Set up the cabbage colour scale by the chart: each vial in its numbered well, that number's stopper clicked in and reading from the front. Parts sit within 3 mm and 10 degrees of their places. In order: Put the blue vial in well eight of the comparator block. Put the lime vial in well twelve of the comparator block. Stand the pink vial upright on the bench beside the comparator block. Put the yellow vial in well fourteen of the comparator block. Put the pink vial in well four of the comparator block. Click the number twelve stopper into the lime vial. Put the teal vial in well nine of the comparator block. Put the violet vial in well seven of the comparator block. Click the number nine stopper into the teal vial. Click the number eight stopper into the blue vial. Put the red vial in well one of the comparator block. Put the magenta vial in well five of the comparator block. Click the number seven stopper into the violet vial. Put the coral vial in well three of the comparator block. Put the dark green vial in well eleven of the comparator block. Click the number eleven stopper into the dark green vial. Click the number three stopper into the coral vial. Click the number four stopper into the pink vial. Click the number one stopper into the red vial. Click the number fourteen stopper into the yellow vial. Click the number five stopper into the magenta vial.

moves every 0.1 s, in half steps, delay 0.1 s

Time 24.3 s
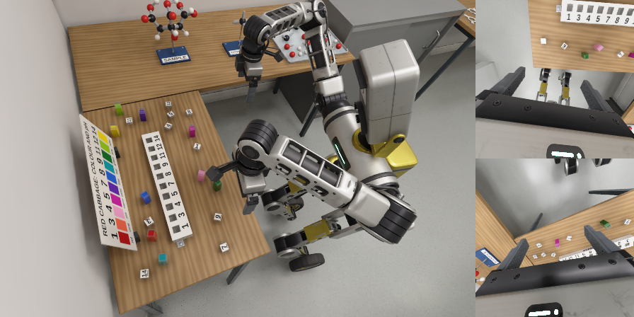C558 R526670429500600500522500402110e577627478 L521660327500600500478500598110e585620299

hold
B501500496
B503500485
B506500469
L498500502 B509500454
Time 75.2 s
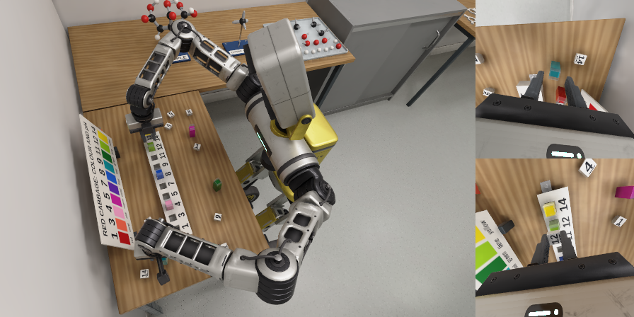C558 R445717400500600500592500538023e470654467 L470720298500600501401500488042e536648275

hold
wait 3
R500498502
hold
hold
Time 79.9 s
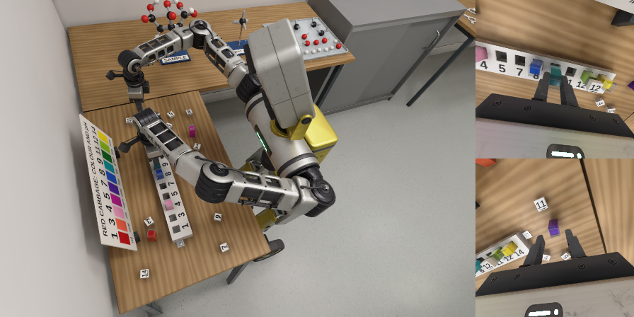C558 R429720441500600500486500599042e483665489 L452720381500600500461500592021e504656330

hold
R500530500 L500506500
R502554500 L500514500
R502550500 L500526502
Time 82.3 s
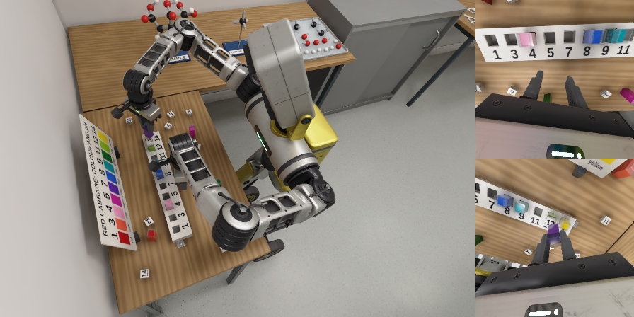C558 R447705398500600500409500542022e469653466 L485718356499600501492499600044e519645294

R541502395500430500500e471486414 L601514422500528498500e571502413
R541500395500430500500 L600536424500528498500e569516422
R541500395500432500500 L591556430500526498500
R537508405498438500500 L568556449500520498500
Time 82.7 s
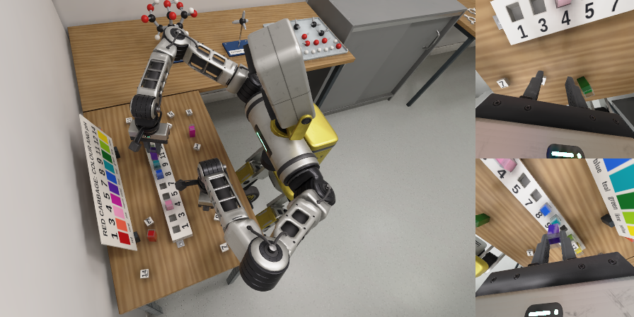C558 R455705375500600501400500492022e464650447 L505725340499600501513499599044e533648277

R531520419498446500500 L543542467500512498500
R522542443498462500500 L522522486
R514562465500476500500 L507508495498502500500
R506562487
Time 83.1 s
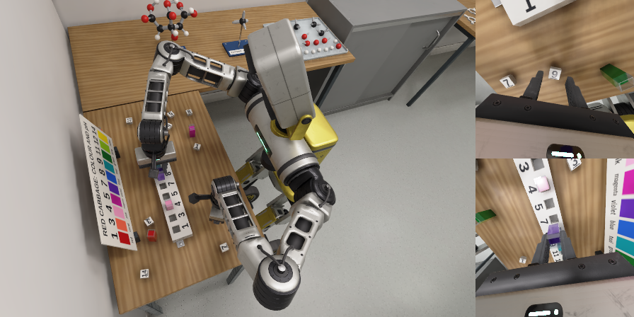C558 R461714362500600500407500463022e462654434 L511730336500600500518500598044e537651273

R502544498
R500522500
R498508500500500500500
hold
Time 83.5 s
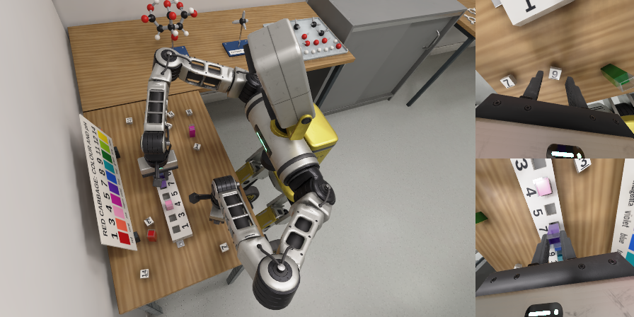C558 R461720362500600500408500461022e461657433 L511730336500600500518500598044e537651273

hold
R500506502
R499514504
R498524502
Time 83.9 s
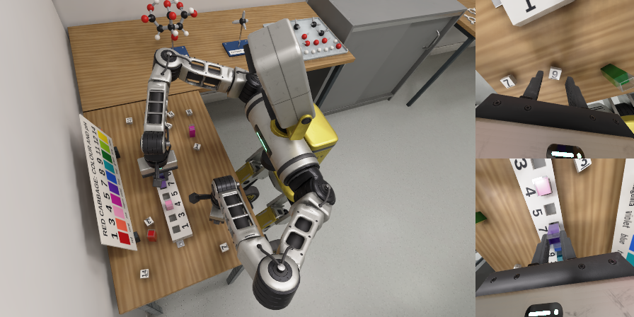C558 R461721362500600500408500461022e461658434 L511730336500600500518500598044e537651273

R500530500 L500504500
R500528500 L500520500500498500500
R500522502 L498534500500496500500
R500514502 L498530500
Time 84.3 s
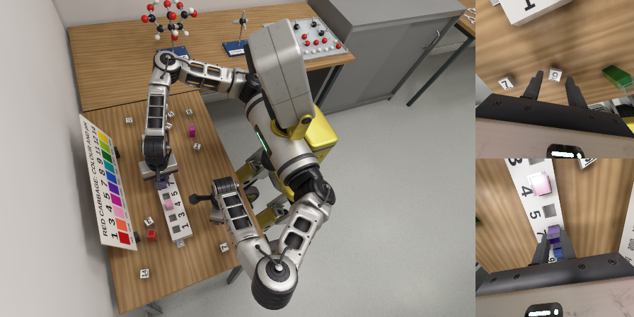C558 R461727362500600500408500462022e460661433 L511734336500600500517500599044e536653273

R500506500500500500513 L500520500500498500468
L500510500
R498498500
R500490500
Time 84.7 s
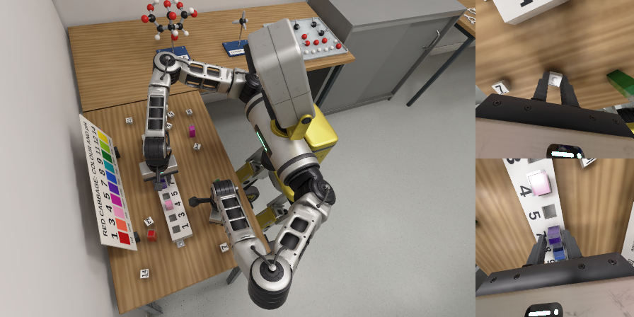C558 R461727362500600500408500462035e460661433 L511737336500600500516500599023e535655273

R500480500e504480499
R500458502500498500500e505474507
R502440510500494500510e506472511
R505452528500486500500e506480529 L500496500
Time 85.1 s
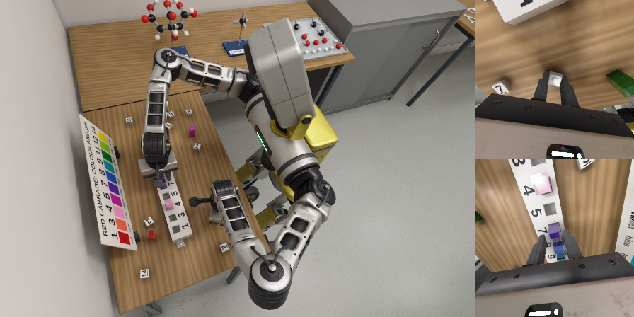C558 R461719363500600500408500460043e461657435 L511737336500600500516500599023e535655273

R507478550500476500500 L498482502
R513496577500462500500 L486448511500496500500e505468507
R514498597500450500500 L470418522500492500500e498452521
R517500609502444500500 L445410543500484500500e475450541
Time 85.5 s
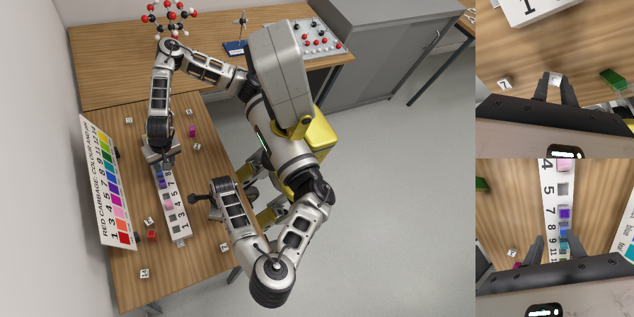C558 R463716378499600499422499437045e463656450 L508727338500600500513500599023e535649275

R517500613502442500500 L422422562500478500500e451458562
R520500614500442500500 L406452573500474498500e433476576
R520500616500440500500 L401480578500474500500e427494585
R518500615502440500500 L399498578500472502500e430504591
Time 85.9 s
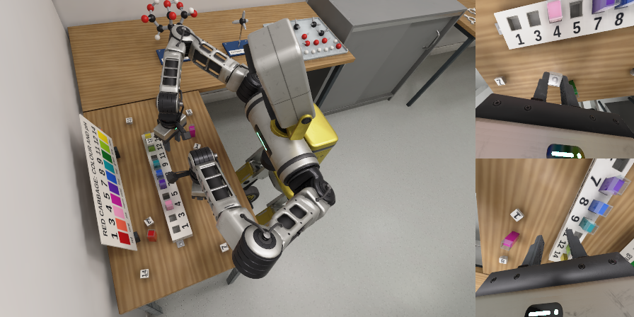C558 R467716402499600499455499411045e472661475 L490715352501600500496500600023e522644291

R518500615502442500500 L397502579500472502500e436512593
R518500615502442500500 L396502577500472502500e443518596
R518502617502440500500 L398502576500472502500e448524603
R518506617502440500500 L402502574500474502500
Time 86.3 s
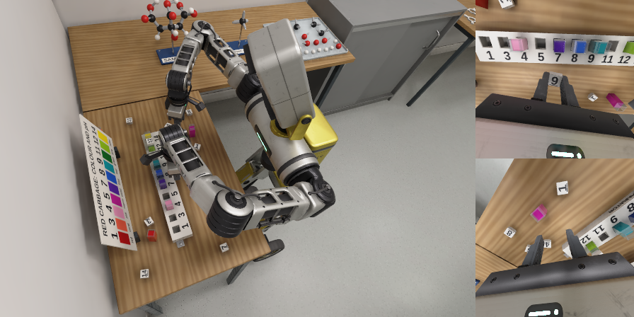C558 R471716426499600500497500400045e490669496 L468715369501600500475500597023e510647312

R517518613502442500500 L411504568500476502500
R515542603502448500500 L432504550500482502500
R515562589502454500500 L455506531500488502500
R510560563502466500500 L476506513500494502500
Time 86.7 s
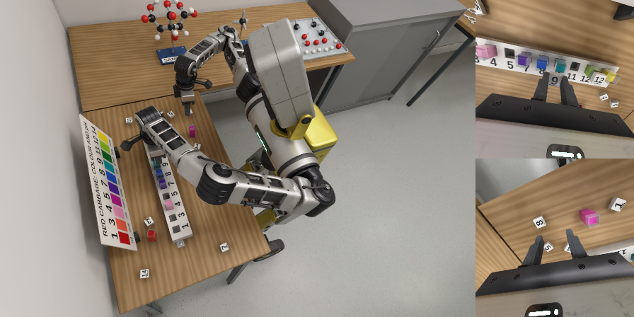C558 R475726450500600500538500407045e515679507 L453716381500600500462500592023e504654330

R505544540502480500500
R501522518
R501506506500498500500
hold
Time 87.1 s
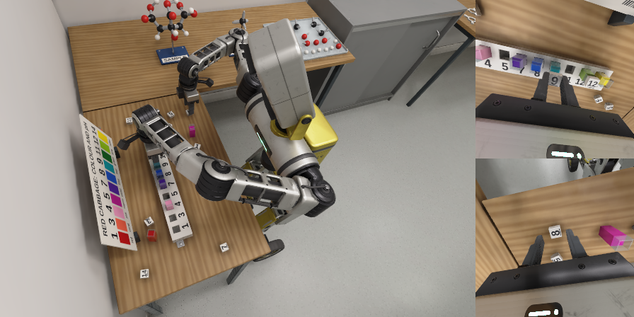C558 R475730453500600500543500410045e522681508 L453716381500600500461500592023e504654331

hold
R500520498e500506500 L500508500
R499538496 L500516500
R498534498 L500522500
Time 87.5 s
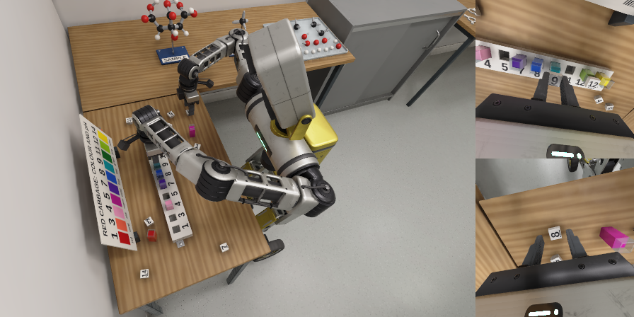C558 R475734453500600500543500410045e522681508 L453718381500600500461500592023e504655330

R498518498500500500468 L500524500
R500508500 L500532500
R500506500 L500536500
L500536500
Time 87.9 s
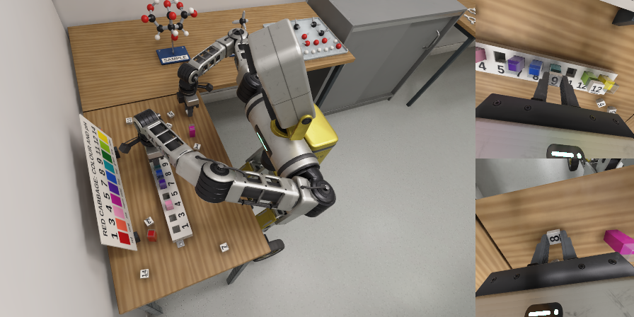C558 R475736453499600500543500410023e521681508 L452721381499600501461499592023e503657330

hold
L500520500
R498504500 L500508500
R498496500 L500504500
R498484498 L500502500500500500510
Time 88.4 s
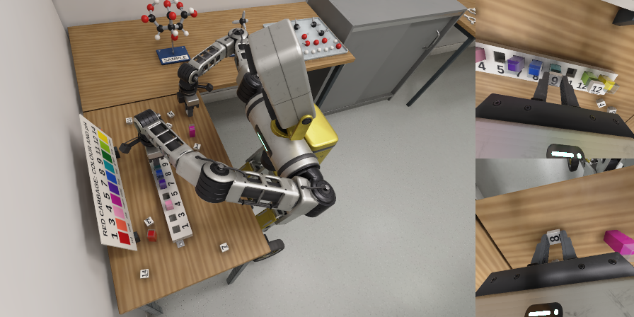C558 R475736453500600500543500410023e521681508 L453721381500600500461500592023e503657330

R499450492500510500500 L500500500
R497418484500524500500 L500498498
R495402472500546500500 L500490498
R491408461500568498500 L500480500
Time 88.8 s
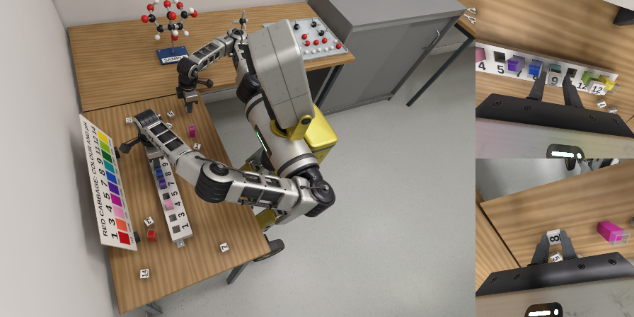C558 R474722450499600500526500404023e516680507 L453720381500600500461500592033e504656330

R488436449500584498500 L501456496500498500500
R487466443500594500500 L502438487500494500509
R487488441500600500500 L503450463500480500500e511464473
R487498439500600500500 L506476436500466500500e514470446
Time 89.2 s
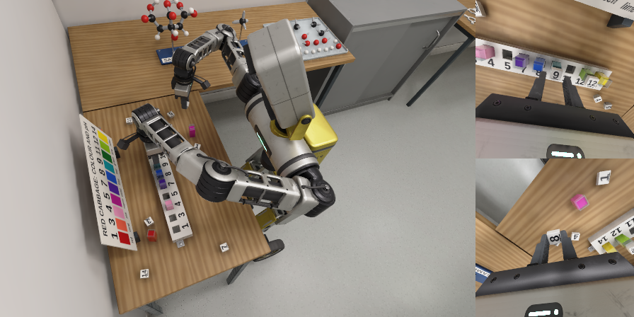C558 R472712440499600500470500404023e501674502 L453711379499600500458500591042e505651328

R487500439500600498500 L508494405500450500500e520476421
R487500441498600500500e444472464 L509500384500440500500e528478409
R487500441498600500500e450470463 L511500376500434498500e534480410
R487500441500600500500 L513500375502434498500e539484413
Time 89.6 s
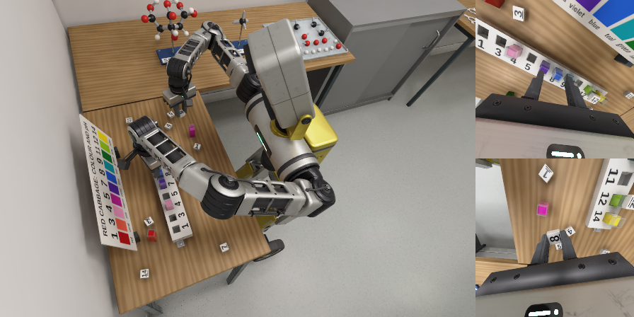C558 R469712427500600500414500448023e489668494 L455709358499600500427500569042e511646310

R487502441500600500500 L513502375500434500500
R485500442500600500500 L511506376500436500500
R487500441500600500500 L510526382500438500500
R487500441500600500500e460478451 L510546392500444498500
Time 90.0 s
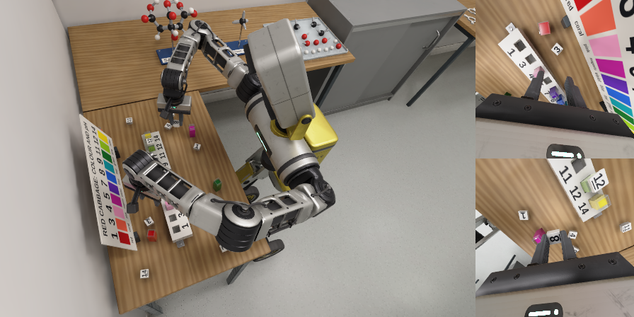C558 R466712413501600500404500527023e478663484 L457712328499600501402499522042e520645293

R487500441500600502500e464476450 L507550419500458498500
R485498444500600502500e468476449 L505540450498474500500
R487500443500600500500e470480447 L502522477498488500500
R487500441498600500500e473478446
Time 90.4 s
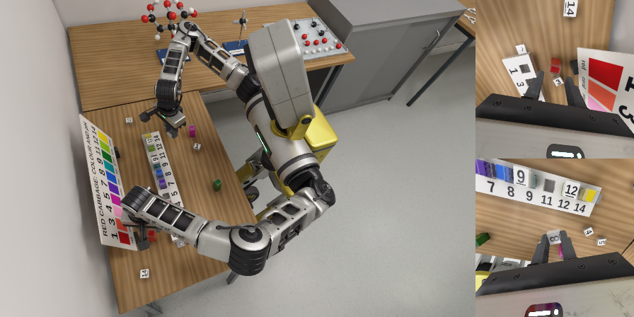C558 R464712403500600501439499579023e471658473 L459720316500600500400500500042e523648287

R487502441498600500500e477476445
R487500441500600500500e479478445
R487500443500600500500
R487500441500600500500
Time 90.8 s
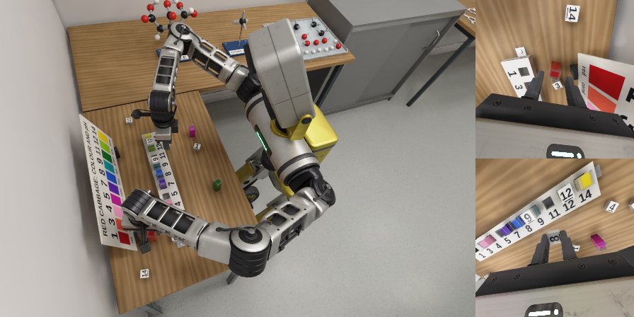C558 R461712390500600500507500600023e466654460 L459720316500600500400500499042e523648287

R487500441500600500500
R487500443500598500500
R488502447500592500500
R489506455500580500500
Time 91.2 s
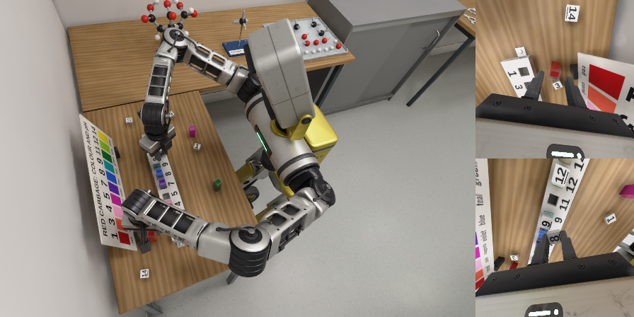C558 R458713378500600500571500570023e464651448 L459720316500600500400500499042e522648287

R492516467498558500500
R494522479498536500500
R498516490500516500500
R500506498 L500502500
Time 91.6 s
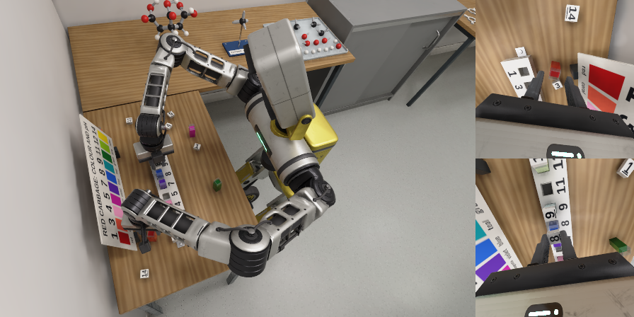C558 R457716372500600500592500539023e463652443 L459720316500600500400500499042e522648287

hold
R500500502500500500500
R500500500
R500502500 L500504500
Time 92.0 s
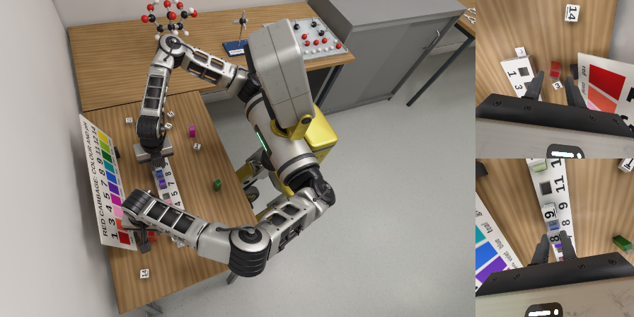C558 R457716372500600500592500539023e463652443 L459720316500600500400500499042e522648287

R502508498 L500526502
R502514498 L500550502
R500520498e499500496 L500546500
R500524500 L500528500500500500476
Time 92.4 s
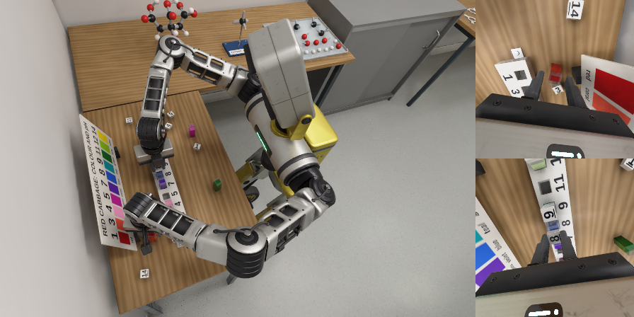C558 R457719371500600500592500539023e463652442 L459728316500600500400500499042e521652287

R502530500 L500512500
R500534500 L500506500
R500534500
hold
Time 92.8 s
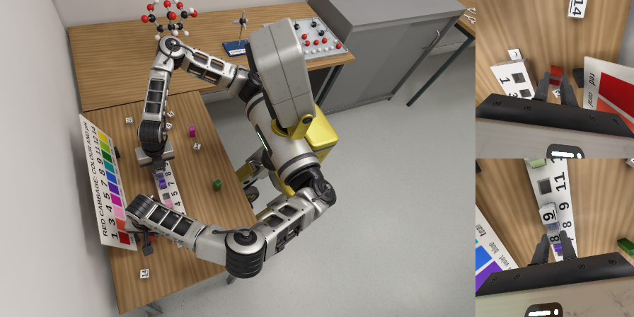C558 R457721371499600500592501539023e462653442 L459729316500600500400500499021e521652287

R500520500
R500506500
R500502500 L498498498
R500500500500500500513 L500486500500498500500
L515460505500490502500e518468497
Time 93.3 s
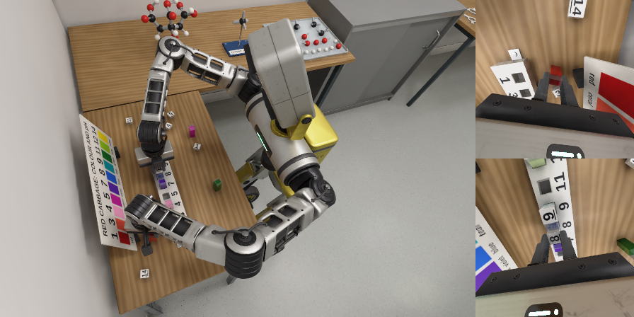C558 R457721371500600500592500539023e462653442 L459729316500600500400500499021e521652287

R500496500 L535440512500480500500e531450492
R500488500 L561452521500462500500e542448486
R500480500 L578478526500450500500e546454483
R503468504500498500500 L572498523502456498500
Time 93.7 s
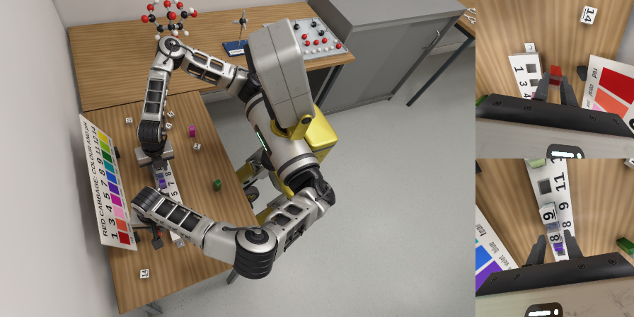C558 R457719371500600500592500539036e463652442 L470719320499600500403499474021e529642285

R504458509498492500506 L550502517502470498500
R511470528498478498500 L524504508
R522488551495460497500 L509502502500496500500
R535500577493440495500
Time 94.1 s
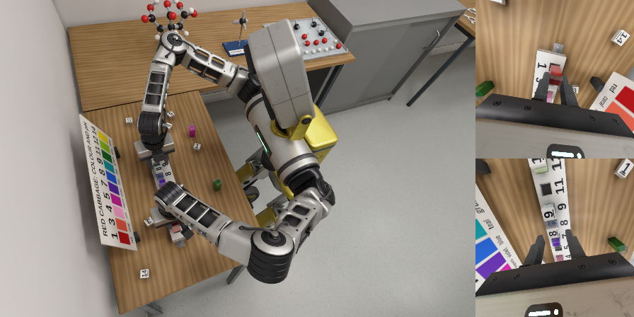C558 R459713377501600498585500553042e464651450 L477720322500600500408500461021e532639283

R545502595493424493500
R550500604492416491500 L498500500
R551500608494414489500
R551500610498414488500e551530596
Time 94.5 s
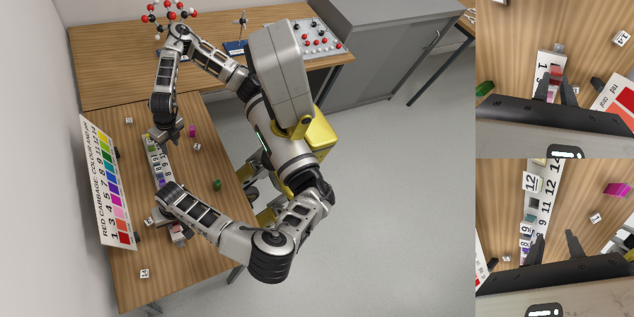C558 R469713398509599495541501591042e471658473 L477720323500600500408500461021e532639283

R549504611500414488500e555532585
R546512603500420488500e557532575
R542522592502430487500
R531528567502448491500
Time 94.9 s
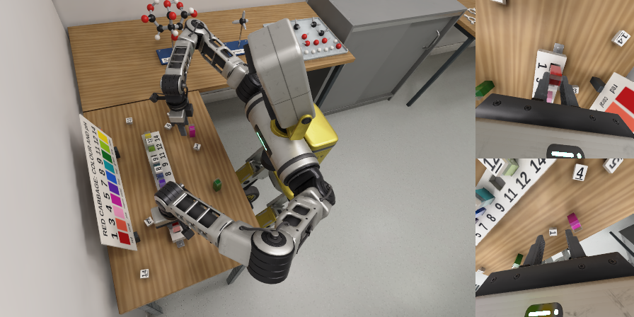C558 R478715418517599501491501600042e483665489 L477720323500600500408500462021e532640283

R518532543503466495500
R508522521502484498500
hold
hold
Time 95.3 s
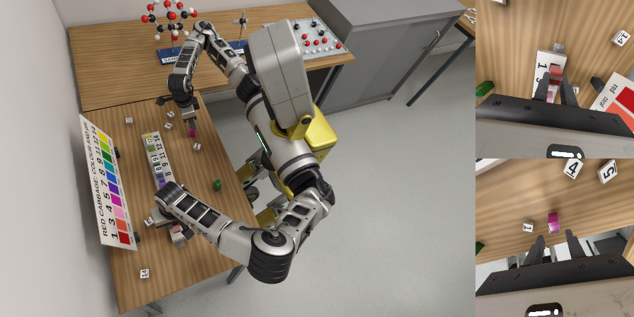C558 R482720426519598506470500595042e487668493 L477720323500600500408500462021e532640283

hold
R500530500 L500506502
R500556500 L500514502
R500552500 L500524502
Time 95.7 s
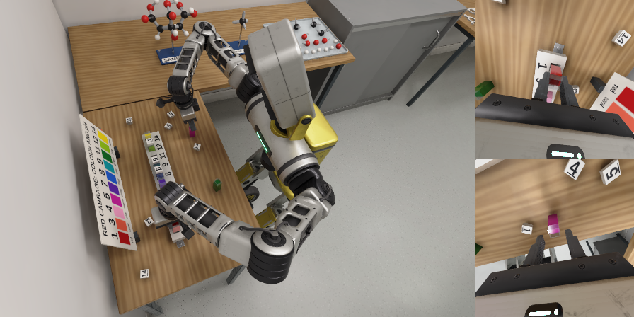C558 R482725425520598506470500595042e486669493 L477721323500600500408500462021e532640283

R500530500500502500476 L502530500
R500514500 L502528500
R500506500 L500522500
L500514500
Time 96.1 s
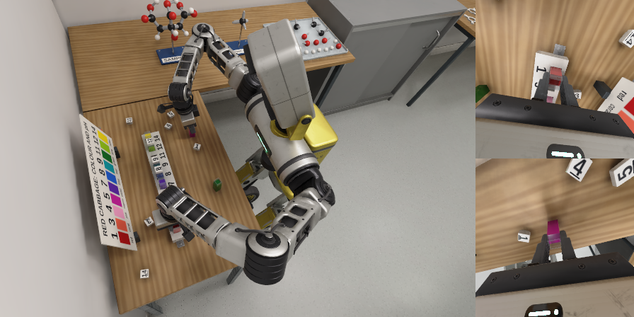C558 R482729425520598506471500596022e486670492 L477726323500600500408500461022e530642283

L500508500500500500513
hold
L500500500
R500496500 L500490500
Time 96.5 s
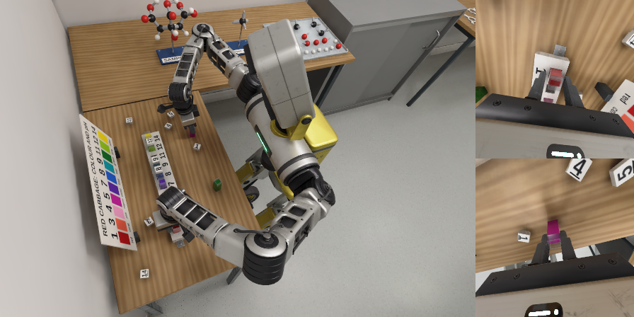C558 R482729425520598506471500596022e486670492 L477727323500600500408500461035e530643283

R500482498 L500478500
R497450486500506500500 L502458500500502500500
R495418472500516500500 L506442497500508500510e522472498
R490404447500530500500 L519454494502522502500
